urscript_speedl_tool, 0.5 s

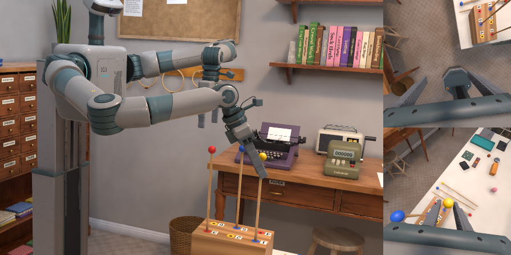R 230 370 1296, 50 87 3, 7 0 -100, 39. L 81 302 1726, 0 100 0, -41 0 -91, 128. Camera 705, 1 19 98, 100 -5 0

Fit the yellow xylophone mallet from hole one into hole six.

speedl(in_tool([-0.004, 0.001, 0.010, 0.00, 0.00, 0.00]), a=5) # right
rq_move(178) # right
speedl(in_tool([0.000, 0.000, 0.000, 0.00, 0.00, 0.00]), a=5) # left
rq_move(0) # left
